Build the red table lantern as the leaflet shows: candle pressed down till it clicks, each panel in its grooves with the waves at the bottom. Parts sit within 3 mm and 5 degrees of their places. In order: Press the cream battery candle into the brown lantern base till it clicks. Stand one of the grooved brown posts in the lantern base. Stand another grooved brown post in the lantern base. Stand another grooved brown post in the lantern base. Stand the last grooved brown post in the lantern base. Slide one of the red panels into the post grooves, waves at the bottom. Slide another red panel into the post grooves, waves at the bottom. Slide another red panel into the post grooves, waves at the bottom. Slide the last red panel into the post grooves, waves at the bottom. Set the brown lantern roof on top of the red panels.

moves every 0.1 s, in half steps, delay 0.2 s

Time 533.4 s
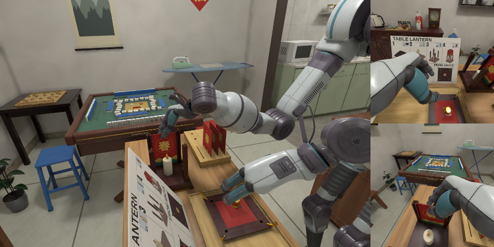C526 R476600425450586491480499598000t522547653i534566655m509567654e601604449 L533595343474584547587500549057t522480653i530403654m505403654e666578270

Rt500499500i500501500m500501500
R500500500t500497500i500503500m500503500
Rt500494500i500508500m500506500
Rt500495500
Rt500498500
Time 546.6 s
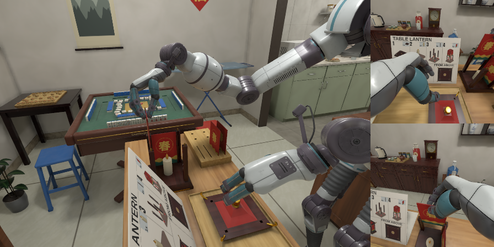C526 R465572406507586449402497482000t521549653i533567655m509569654e574576491 L533595343474584547587500549057t522480653i530403654m505403654e666579270

R500586500
R500580500
R501562502
R501542502
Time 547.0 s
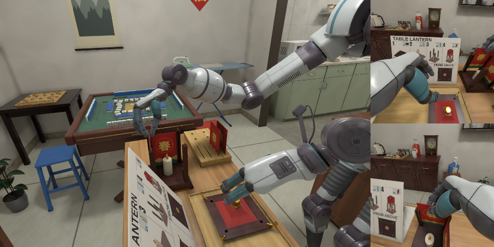C526 R465591406507585448402497482000t521549653i533567655m509569654e580583491 L533595343474584547587500549057t522480653i530403654m505403654e666579270

R500528500
R502520499t501505498i499496498
R500512500t500502500i500499500m500499500
R500504500t500499500i500501500m500501500
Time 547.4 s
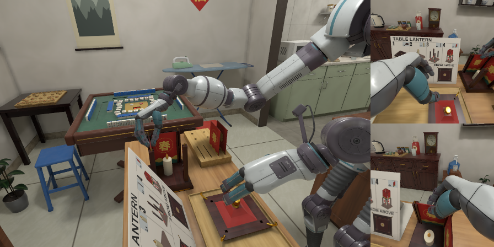C526 R465600406507585448402497482000t521549653i533567655m509569654e584587491 L533595343474584547587500549057t522480653i530403654m505403654e666579270

hold
Rt500499500i500501500m500501500
Rt500499500i500501500m500501500
Rt500497500i500503500m500503500
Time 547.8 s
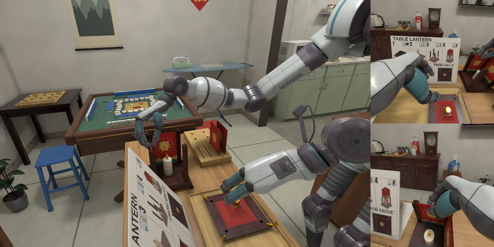C526 R465601406507585448402497482002t521547653i533569655m509570654e584587491 L533595343474584547587500549057t522480653i530403654m505403654e666579270

Rt500494500i500506500m500505500
hold
hold
hold
hold
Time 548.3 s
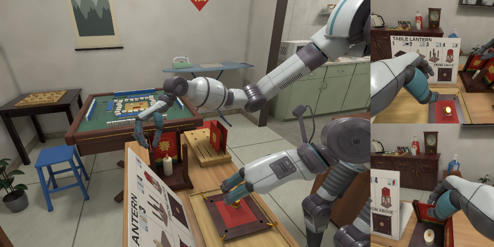C526 R465601406507585448402497482012t521542653i533574655m509575655e584587491 L533595343474584547587500549057t522480653i530403654m505403654e666579270

hold
hold
R500476500
R500452500
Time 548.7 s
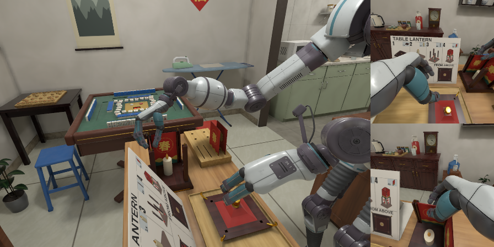C526 R465601406507585448402497482014t521541653i533575655m509576655e584587491 L533595343474584547587500549057t522480653i530403654m505403654e666579270

R500440500
R508446504
R535466516500498500500
R564488529500496500500
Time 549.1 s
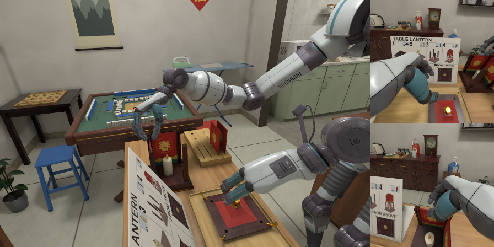C526 R465591406506585448402497482014t521541653i533575655m509576655e582585491 L533595343474584547587500549057t522480653i530403654m505403654e666578270

R583506537
R590506543500496497500
R591508544
R588510547500496497500
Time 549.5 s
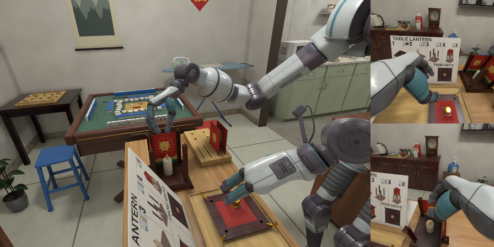C526 R480588413507586449402497481014t521541653i533575655m509576655e589588500 L533595343474584548587500548057t522480653i530403654m505403654e666579270

R586512551500494497500
R585510553
R585510556499494496500
R582510559
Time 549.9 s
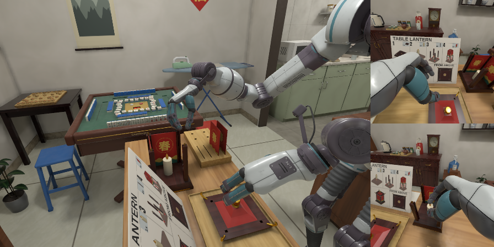C526 R499590423509586450402497478014t521541653i533575655m509576655e603592515 L533595343474584548587500549057t522480653i530403654m505403654e666579270

R579510561500496497500
R578512564500494497500
R577512565
R571510564500496497500
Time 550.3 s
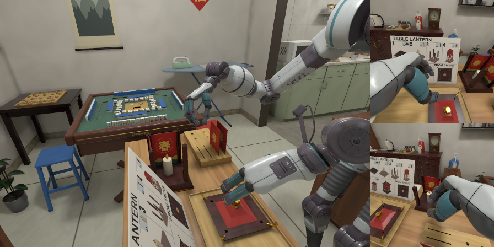C526 R517592436511586450403498476014t521541653i533575655m509576655e620592530 L533595343474584548587500548057t522480653i530403654m505403654e666579270

R558508554500496497500
R540506540500496497500
R522504523
R508502511
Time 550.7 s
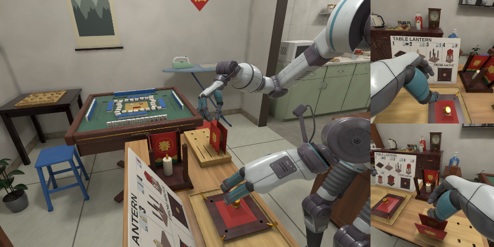C526 R531593449513586450404499474014t521541653i533575655m509576655e636588542 L533595343474584548587500548057t522480653i530403654m505403654e666579270

hold
R500502500
hold
hold
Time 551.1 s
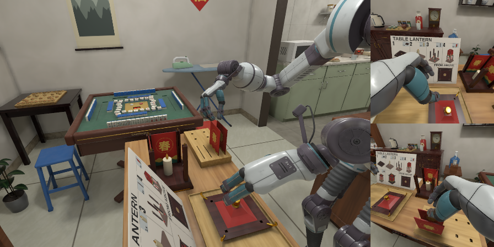C526 R532594451514586450404500473014t521541653i533575655m509576655e640586545 L533595343474584547587500549057t522480653i530403654m505403654e666579270

R502512499
R502526499
R503536498
R502538496e516518485
R500536497
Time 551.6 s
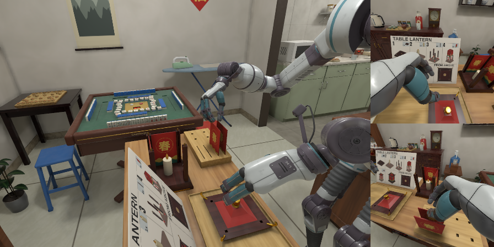C526 R533596451514586450404500473014t521541653i533575655m509576655e641587545 L533595343474584547587500549057t522480653i530403654m505403654e666579270

R500530497t500502500i500497500m500498500
R500522497t500505500i500494500m500495500
R502514499i500494500m500495500
R502508499t500504500i500493499m500494499
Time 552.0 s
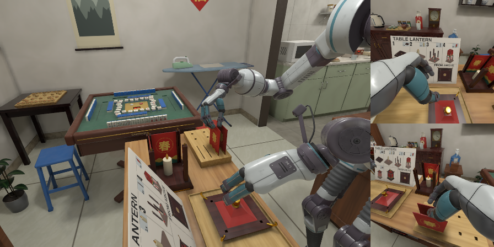C526 R533604450514586450404500473013t521541653i533575655m509575655e644590542 L533595343474584547587500549057t522480653i530403654m505403654e666578270

Rt500504500i500498499m500494500
Rt500504500m499500500
Rt500504500
Rt500501500i500498500m500497499
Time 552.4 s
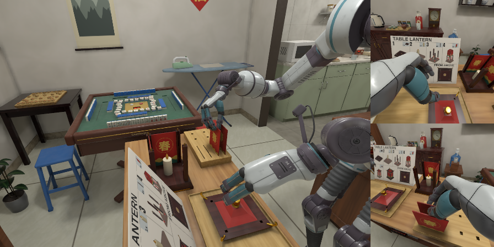C526 R533606450514586450404500473002t521547653i534569655m510569655e645591542 L533595343474584547587500549057t522480653i530403654m505403654e666578270

Rt501503498i499496499m500494498
Rt501506497i499493498m500492497
R500500500t501507497
R500496500
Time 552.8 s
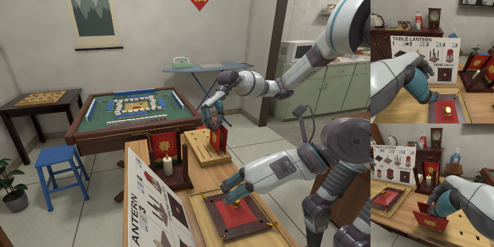C526 R533606450514586450404500473000t521549653i534569655m509569655e645591542 L533595343474584547587500549057t522480653i530403654m505403654e666578270

R501480502t501508498i499496499m499495498
R501462502
R501448502
R500440500
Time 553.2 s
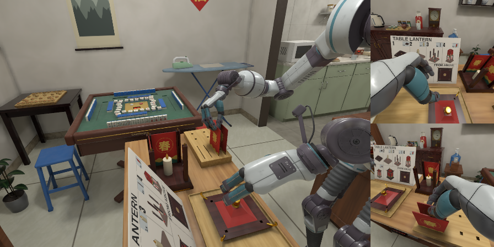C526 R533605450514586450404500473000t521548653i534567655m509568655e644590542 L533595343474584547587500549057t522480653i530403654m505403654e666579270

R500422500
R500406500
R500398500
R500394500e448466511
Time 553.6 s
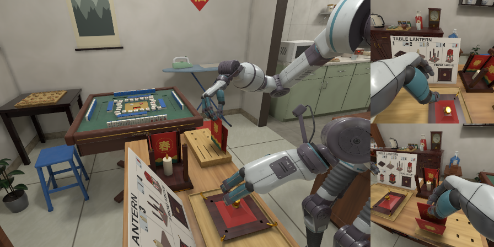C526 R533591450514586450404500473000t521548653i534568655m509568655e639586545 L533595343474584547587500549057t522480653i530403654m505403654e666578270

R500394500e446466511
R500398500e446460511
R500416500
R500434500
